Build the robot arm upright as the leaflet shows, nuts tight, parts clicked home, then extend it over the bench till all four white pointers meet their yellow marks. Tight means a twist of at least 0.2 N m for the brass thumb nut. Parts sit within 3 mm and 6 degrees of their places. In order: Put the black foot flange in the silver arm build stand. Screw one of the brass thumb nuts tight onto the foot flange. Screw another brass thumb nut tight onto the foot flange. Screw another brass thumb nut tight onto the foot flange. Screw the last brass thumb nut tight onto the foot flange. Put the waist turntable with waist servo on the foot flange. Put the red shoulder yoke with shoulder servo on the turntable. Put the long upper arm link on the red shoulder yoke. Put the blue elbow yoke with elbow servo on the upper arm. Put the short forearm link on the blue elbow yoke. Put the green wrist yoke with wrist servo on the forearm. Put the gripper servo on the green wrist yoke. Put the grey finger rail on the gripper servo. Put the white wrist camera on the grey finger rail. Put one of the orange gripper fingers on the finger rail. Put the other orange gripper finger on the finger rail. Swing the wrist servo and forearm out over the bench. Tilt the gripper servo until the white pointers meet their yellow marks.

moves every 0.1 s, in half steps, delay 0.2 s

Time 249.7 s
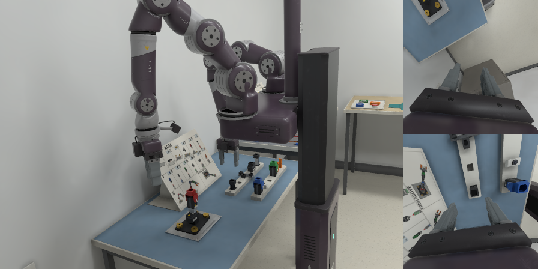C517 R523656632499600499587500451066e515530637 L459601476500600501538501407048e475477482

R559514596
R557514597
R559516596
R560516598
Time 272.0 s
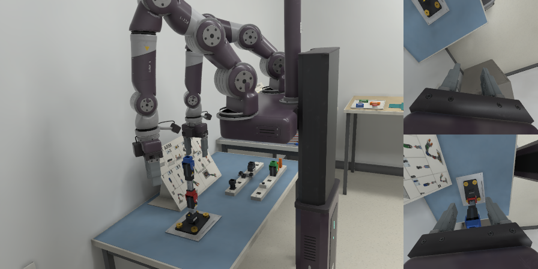C517 R486619572499600500587500451066e505496577 L459601476500600501538501407048e475477482

R553564575
R553566575
R553570575
R553572573
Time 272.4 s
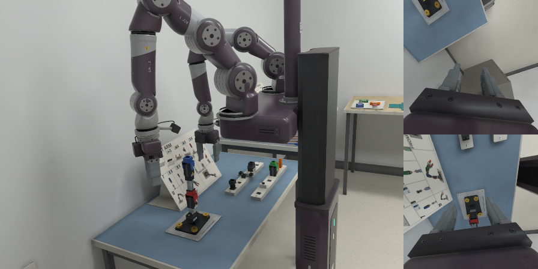C517 R499634591500600500587500451066e501507591 L458601476500600501538501407048e475477482

R551572572502500500500
R550572570
R550574570
R550576570
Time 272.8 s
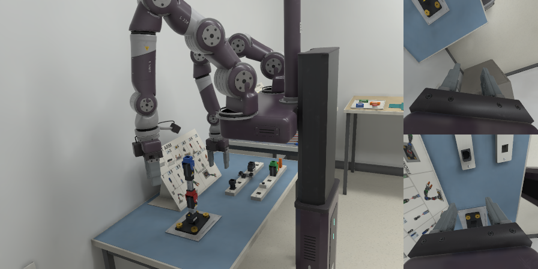C517 R510649607500600499587500451066e502523610 L458601476500600501538501407048e475477482

R548578568
R542576561
R531570545
R519560525
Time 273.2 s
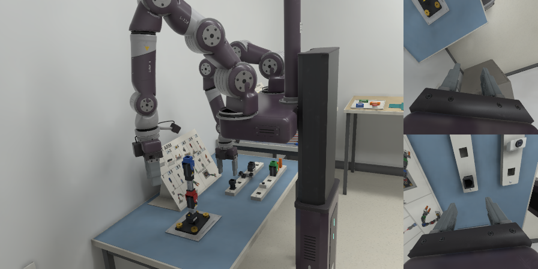C517 R519663620500600499587499451066e511539629 L458601476500600501538501407048e475477482

R508548511
R503538504
R502520500
R502506500
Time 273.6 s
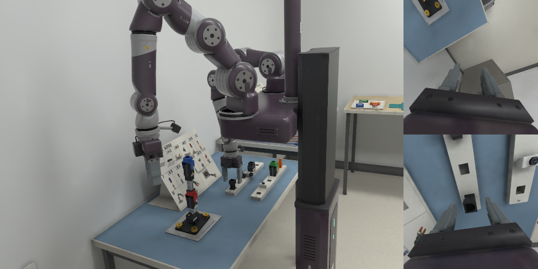C517 R524679628500600500587500451066e518552635 L459601476500600501538501407048e475477482

hold
hold
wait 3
R500500498
hold
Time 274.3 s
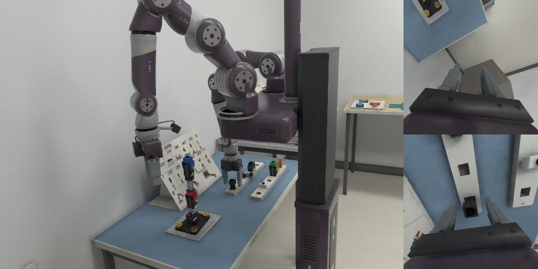C517 R524681628500600501587500451066e518555634 L459601476500600501538501407048e475477482

hold
hold
R500498500498500500460
R500498498498500500460
R500500498500500500460
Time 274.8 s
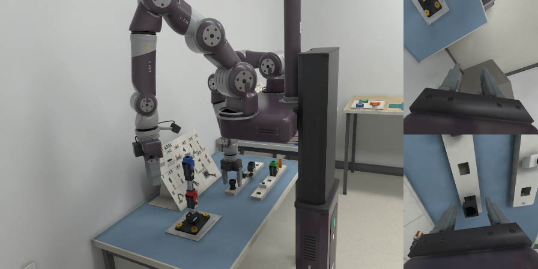C517 R524681628500600501587500451066e518555634 L459601476500600501538501407048e475477482

hold
hold
hold
R502498502500500502471
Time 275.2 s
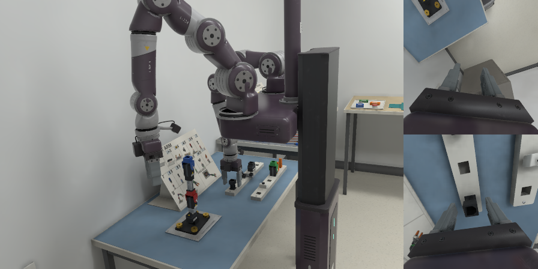C517 R524682628500600500587500451066e517555634 L459601476500600501538501407048e475477482

hold
hold
hold
R502488500
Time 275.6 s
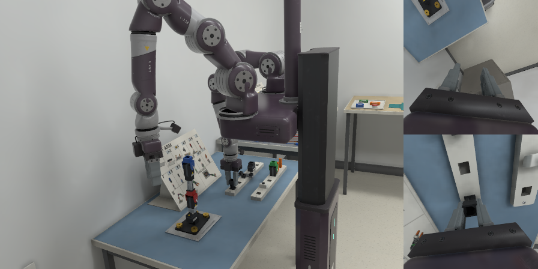C517 R524681628500600500587500451028e518555634 L459601476500600501538501407048e475477482

R502474498
R497462494
R494450489
R484436472
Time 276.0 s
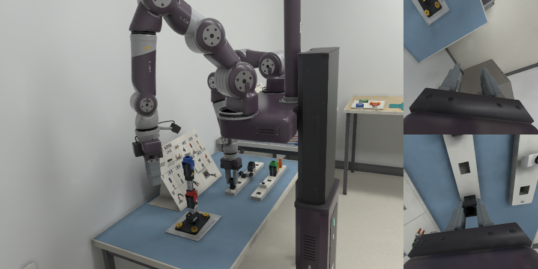C517 R524679628499600500587501451027e517553634 L459601476500600501538501407048e475477482

R474426458
R466420450
R465418444498500498500
R464420442
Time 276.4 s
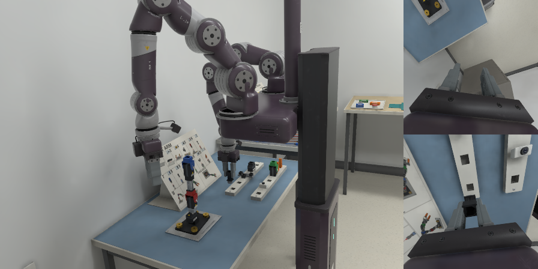C517 R520666623499600501587501451027e511540629 L459601476500600500538501407048e475477482

R464420442
R464422440
R462424440
R460424441
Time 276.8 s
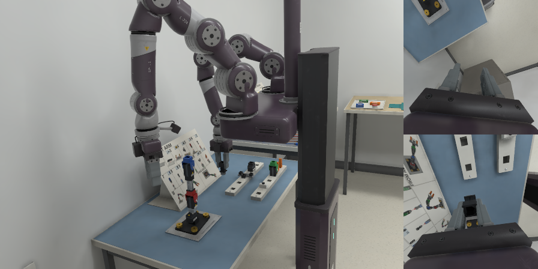C517 R512649610500600501587500451027e504522614 L458601476500600501538501407048e475477482

R460424439
R459426437
R457428437
R459430437
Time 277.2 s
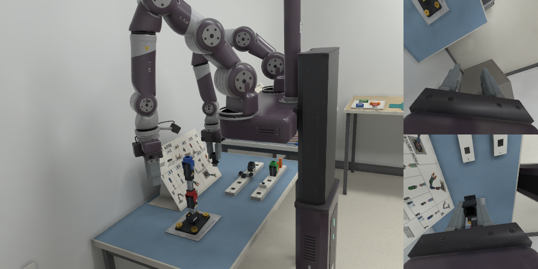C517 R503632597500600500587500451027e504506597 L458601476500600501538501407048e475477482

R459432437500500500500
R456434433
R453434428
R453438426
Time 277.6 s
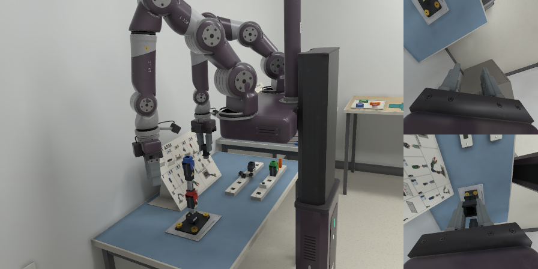C517 R494617583500600500587500450027e508492584 L459601476500600501538501407048e475477482

R451444424
R451454426
R454464430
R465478446
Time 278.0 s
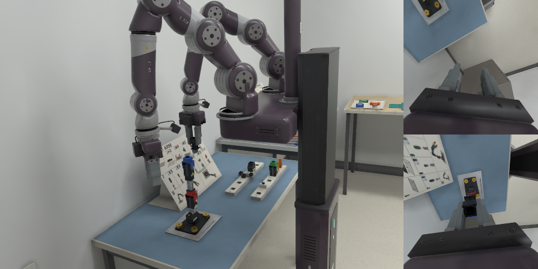C517 R484604568500600501587500450027e514485574 L459601476500600501538501407048e475477482

R479490467
R491496485
hold
hold
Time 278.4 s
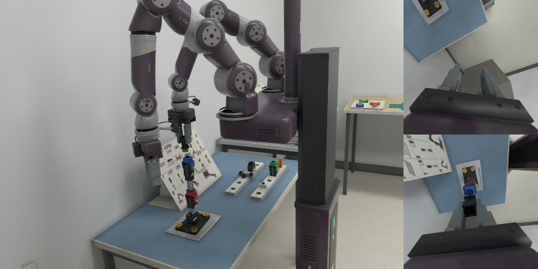C517 R476600556500600500587500451027e514485568 L458601476500600501538501407048e475477483

hold
hold
hold
hold
hold
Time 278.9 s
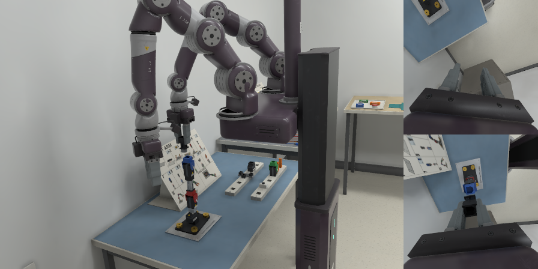C517 R475599555500600500587500451027e514485567 L458601476500600501538501407048e475477482

hold
hold
hold
R504498501
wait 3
R505502505
R508506509
R512510512
R513514514
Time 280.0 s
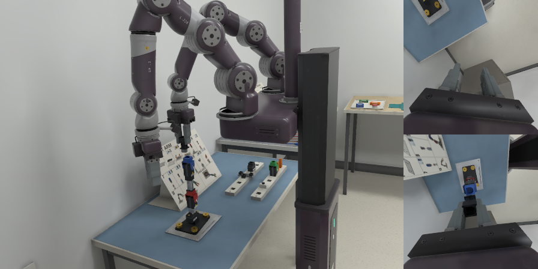C517 R476600556500600500587500451027e514485568 L458601476500600501538501407048e475477482

R511518512
R507518507
R505518503
R502518502
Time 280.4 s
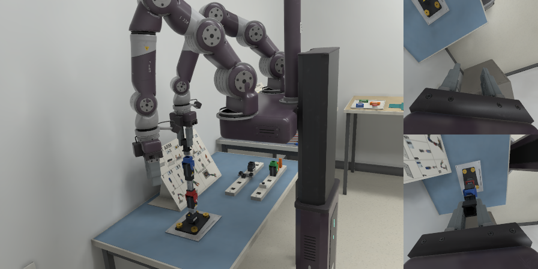C517 R478603558500600500587500451027e513487568 L459601476500600501538501407048e475477482

R502516502
R502512502
hold
hold
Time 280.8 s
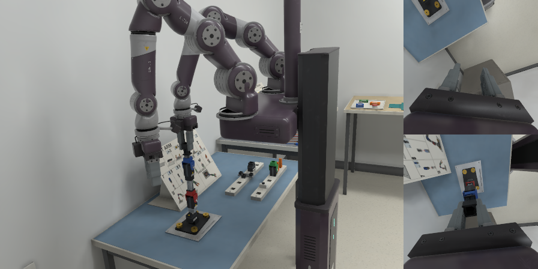C517 R478607559500600500587500451027e511489568 L458601476500600501538501407048e475477482

hold
R504506499
R504514501
R502516502
R502516502
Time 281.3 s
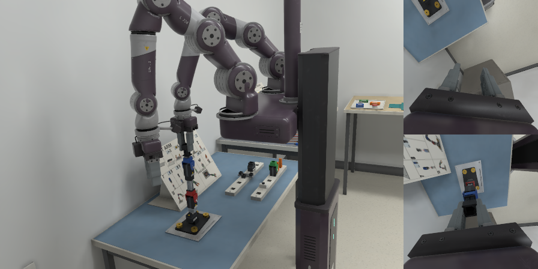C517 R478609559500600500587500451027e510490568 L459601476500600501538501407048e475477482

R504520501
R504524501
R505524503
hold
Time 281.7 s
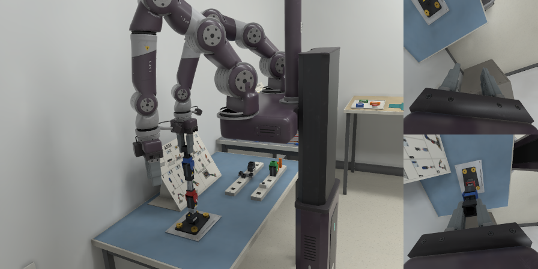C517 R477610558499600500587501451028e509492568 L459601476500600501538501407048e475477482

R505524503
hold
R507522503
R507514503
R505506503
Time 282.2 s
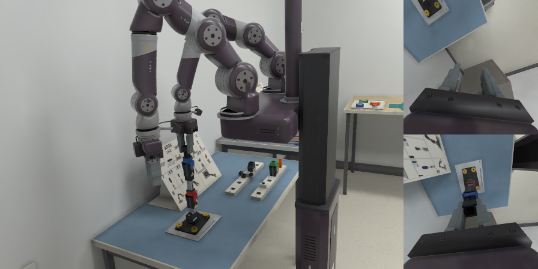C517 R477610558499600500587501451027e509492568 L459601476500600501538501407048e475477482

R505498503
R505494503
R504492501
hold
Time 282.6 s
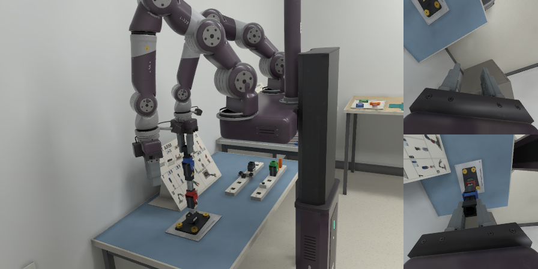C517 R477610558499600500587501451027e510491568 L458601476500600501538501407048e476477482

hold
R504492501
R504492501500500500540
R504494501500500500540
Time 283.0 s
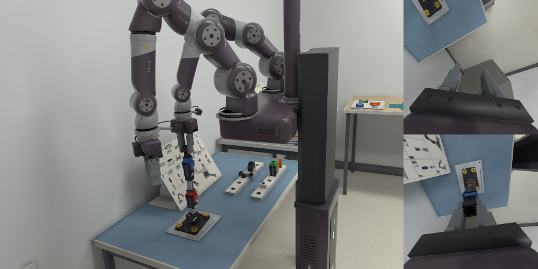C517 R477610559499600500587500451027e510491568 L458601476500600501538501407048e476477483

R504500501502502498529
hold
R502500500500500500500
R502488502
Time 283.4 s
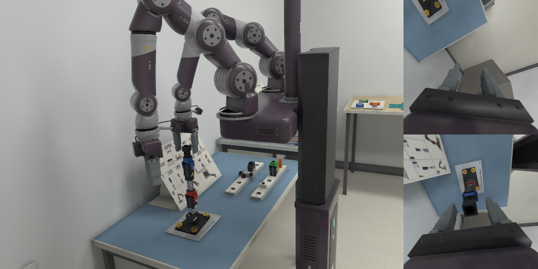C517 R478609559500600500587500450074e510491568 L459601476500600501538501407048e475477482

R505476505
R514474522
R522484542
R535500566
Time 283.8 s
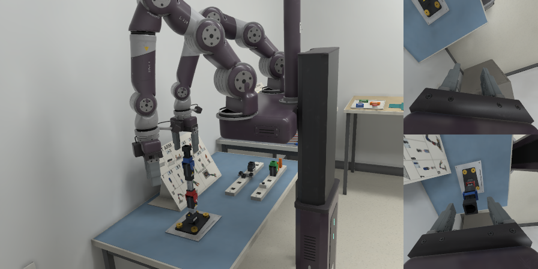C517 R478607559500600500587500450074e511489568 L458601476500600501538501407048e475477483

R549516584
R556528589
R558532591
R562536588
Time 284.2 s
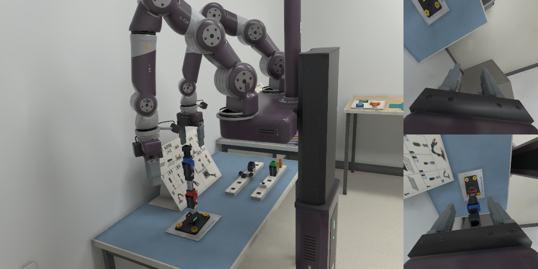C517 R484607572500600500587500450074e512486576 L459601476500600501538501407048e475477483

R563538585
R565538581
R566538579e520534570 Le498500500
R566540577e550540568 Le496500501
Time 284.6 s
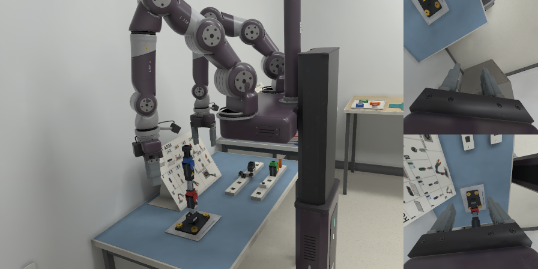C517 R497615590500600500587500450074e511489590 L458601476500600501538501407048e475477482

R566538577500500500500e569542562 Le496500501
R570540576
R569540574
R571542572
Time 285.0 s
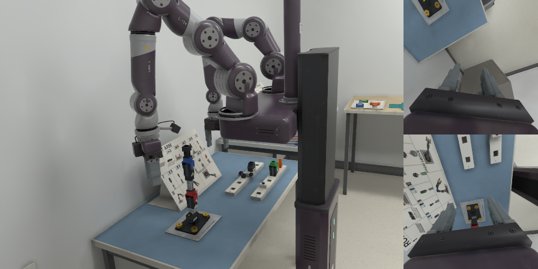C517 R511624607500600499587500450074e517498605 L458601476500600501538501407048e475477482

R573542571
R573542569
R575544569
R576544567
